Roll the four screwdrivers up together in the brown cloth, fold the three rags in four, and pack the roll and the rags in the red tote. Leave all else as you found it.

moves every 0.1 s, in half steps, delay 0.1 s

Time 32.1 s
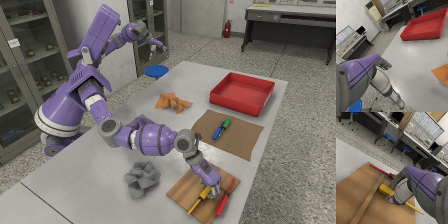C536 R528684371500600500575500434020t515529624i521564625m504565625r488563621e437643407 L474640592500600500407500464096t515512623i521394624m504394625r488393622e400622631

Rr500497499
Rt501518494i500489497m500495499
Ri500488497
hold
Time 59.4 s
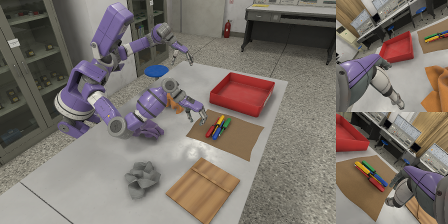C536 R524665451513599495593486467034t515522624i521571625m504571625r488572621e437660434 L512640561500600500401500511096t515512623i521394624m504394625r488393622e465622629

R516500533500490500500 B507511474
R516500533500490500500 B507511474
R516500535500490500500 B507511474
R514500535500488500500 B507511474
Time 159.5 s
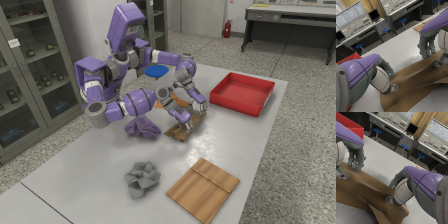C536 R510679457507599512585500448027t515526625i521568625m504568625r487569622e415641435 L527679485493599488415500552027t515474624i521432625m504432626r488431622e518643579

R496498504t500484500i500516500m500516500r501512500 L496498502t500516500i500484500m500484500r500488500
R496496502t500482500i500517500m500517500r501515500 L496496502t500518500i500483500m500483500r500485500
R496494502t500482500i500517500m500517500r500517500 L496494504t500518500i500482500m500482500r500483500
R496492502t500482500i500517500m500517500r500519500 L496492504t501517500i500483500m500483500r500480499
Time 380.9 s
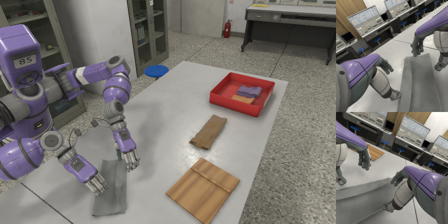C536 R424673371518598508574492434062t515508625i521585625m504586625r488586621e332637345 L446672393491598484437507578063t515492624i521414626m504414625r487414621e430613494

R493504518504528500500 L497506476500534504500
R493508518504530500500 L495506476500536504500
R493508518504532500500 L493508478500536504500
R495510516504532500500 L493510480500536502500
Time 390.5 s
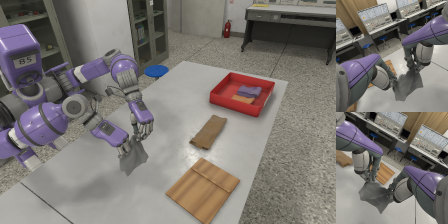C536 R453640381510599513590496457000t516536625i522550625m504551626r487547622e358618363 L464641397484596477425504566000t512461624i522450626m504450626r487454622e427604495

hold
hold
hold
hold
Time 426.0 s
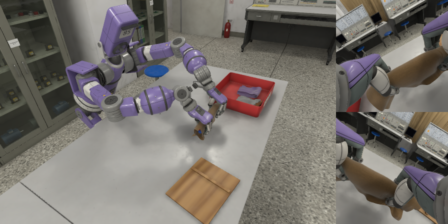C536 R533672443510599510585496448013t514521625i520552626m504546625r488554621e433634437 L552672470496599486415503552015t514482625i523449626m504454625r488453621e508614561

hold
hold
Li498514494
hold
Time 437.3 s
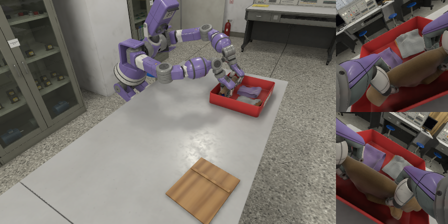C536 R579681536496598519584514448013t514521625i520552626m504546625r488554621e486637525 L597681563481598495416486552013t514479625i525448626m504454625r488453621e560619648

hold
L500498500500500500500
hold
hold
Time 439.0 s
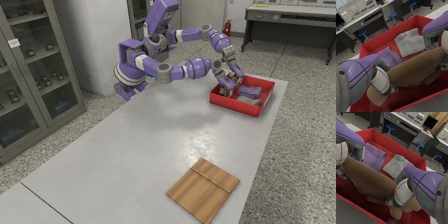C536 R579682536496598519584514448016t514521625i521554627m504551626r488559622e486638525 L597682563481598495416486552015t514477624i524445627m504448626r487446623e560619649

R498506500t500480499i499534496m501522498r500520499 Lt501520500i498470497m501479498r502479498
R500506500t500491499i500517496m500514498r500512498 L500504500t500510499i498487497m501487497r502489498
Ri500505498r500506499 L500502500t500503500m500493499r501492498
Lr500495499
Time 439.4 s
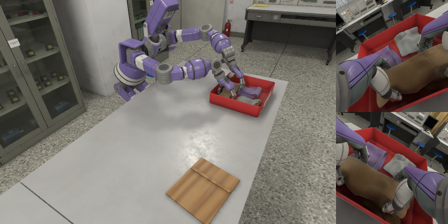C536 R578683536496598519584514448074t515502624i521593625m504589626r487590622e485639525 L597683563481598495416486552074t515498624i521408625m504411625r488412622e560619648

hold
hold
hold
hold
Lm500499500
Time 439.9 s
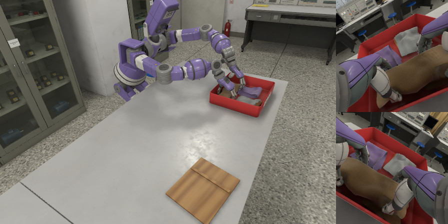C536 R578683536496598519584514448075t515502624i521592625m504592626r487592622e485639525 L597683563481598495416486552075t515499625i521408625m504409625r488408622e560619648

hold
hold
Lm500499500
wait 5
Lm499499500
hold
hold
Lm500499500
hold
hold
R500496500 L500496500
R500490500 L500490500
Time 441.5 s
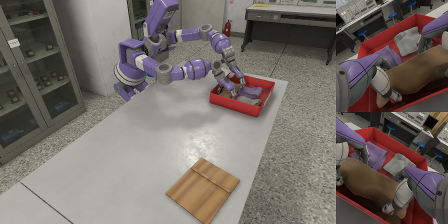C536 R578683536496598519584514448075t515502624i521592625m504592626r487592622e485639525 L597683563481598495416486552075t515499625i521408625m504408625r488408622e560619648

R500484500 L500486500
R500484500 L500484500m500501500
R500482500 L500480500
R500478500 L500478500
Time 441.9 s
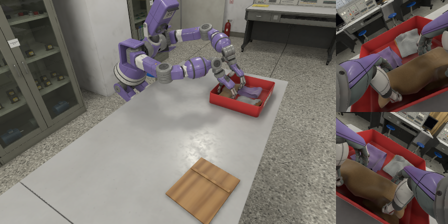C536 R578680536496598519584514448075t515502624i521592625m504592626r487592622e486637525 L597680563481598495416486552075t515499625i521408625m504408625r488408622e560617649

R500476500 L500476500
R500474500 L500474500
R500472500 L500472500
R500468500 L500470500
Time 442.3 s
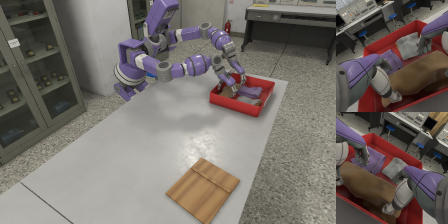C536 R578675536496598519584514448075t515502624i521592625m504592626r487592622e486635525 L597675563481598495416486552075t515499625i521408625m504408625r488408622e559615649

R500466500 L500466500
R500464500 L500464500
R500462500 L500462500
R500458500e506474504 L500460500
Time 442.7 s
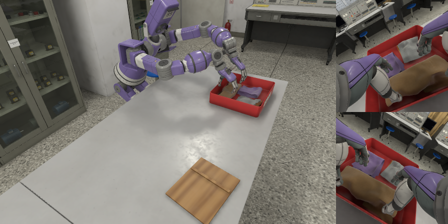C536 R578667536496598519584514448075t515502624i521592625m504592626r487592622e487631526 L597667563481598495416486552075t515499625i521408625m504408625r488408622e559613649

R500474500e502480502 L500472500
hold
hold
hold
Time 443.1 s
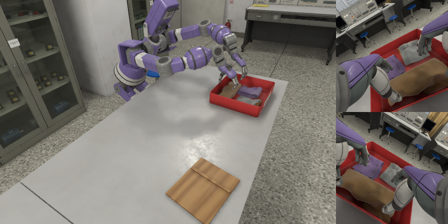C536 R578664536496598519584514448075t515502624i521592625m504592626r487592622e487629526 L597664564481598495416486552075t515499625i521408625m504408625r488408622e558611649

R496490500t500497500i500503500m500503500r500503500 L498490504t500503500i500496500m500496500r500496500e496486506
R490480499t500492500i500508500m500508500r500509500 L494482510t500509500i500491500m500491500r500491500
R480474499t500487499i500510500m500513500r500510500 L491474518t500513498i500487499m500486500r500487500
R470476498i500508500m500511500r500508500 L487478525r500490500
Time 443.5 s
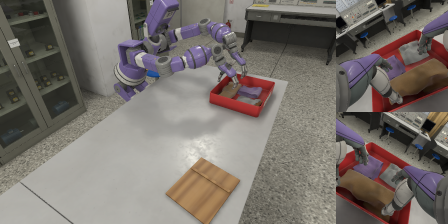C536 R577661536496598519584514448087t515496625i521598625m504597626r487598622e486628525 L596661565481598495416486552088t515505625i521401625m504402625r487402622e558609650

R462476500i500506499r500507500 L482476533r500494500
R456478502 L478478539
R450478501 L478476545
R444478501 L475478551
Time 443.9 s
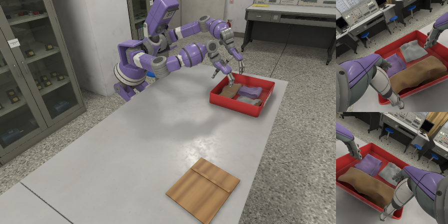C536 R568656536496598519584513448096t515488623i521606624m504606626r487607622e479626520 L592656573481598495416486552096t515512623i521394624m504394625r487393622e558605661

R438478499 L471480555
R436480501 L469480555e501506562
R434482501 L469482559e503518564
R434484501e449490477 L471484559e501522562
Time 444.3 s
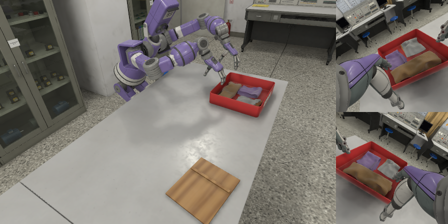C536 R555652536496598519584513448096t515488623i521606624m504606626r487607622e469626514 L586652584481598495416486552096t515512623i521394624m504394625r487393622e558606674

R434484501e447490479 L469484559e499524560
R436484501 L469484557e495518556
R440486499 L471488555e493518552
R442490499 L473490553e494522548
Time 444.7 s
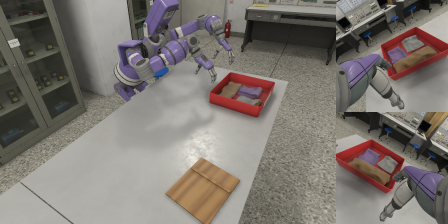C536 R541648536496598519584513448096t515488623i521606624m504606626r487607622e458624510 L579649596481598495415486552096t515512623i521394624m504394625r487393622e557610686

R446490499 L476490547
R454490502 L480490541
R460492500 L482492535
R466496500 L485494529
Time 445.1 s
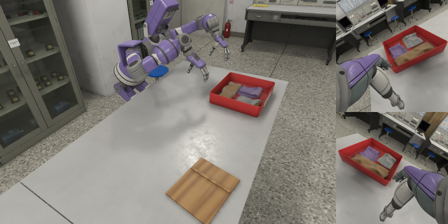C536 R531647537496598519584513448096t515488623i521606624m504606626r487607622e450624508 L575647605481598495416486552096t515512623i521394624m504394625r487393622e555612694

R476496499 L489496521
R486498499 L493498514
hold
hold
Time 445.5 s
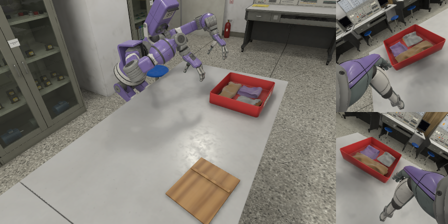C536 R527646536496598519584514448096t515488623i521606624m504606626r487607622e447624507 L573646609481598495416486552096t515512623i521394624m504394625r487393622e554613697

hold
hold
hold
hold
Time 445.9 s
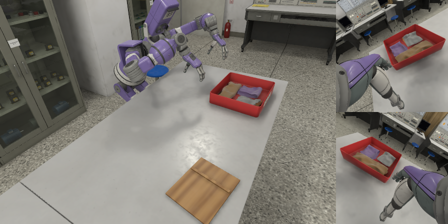C536 R527646536496598519584514448096t515488623i521606624m504606626r487607622e447624507 L573646609481598495416486552096t515512623i521394624m504394625r487393622e554613697

hold
hold
hold
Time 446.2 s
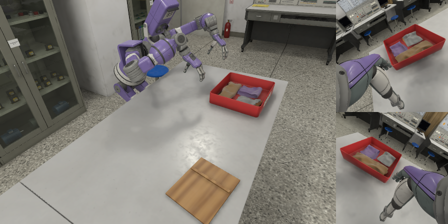C536 R527646536496598519584514448096t515488623i521606624m504606626r487607622e447624507 L573646609481598495416486552096t515512623i521394624m504394625r487393622e554613697

hold
hold
hold
hold
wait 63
done
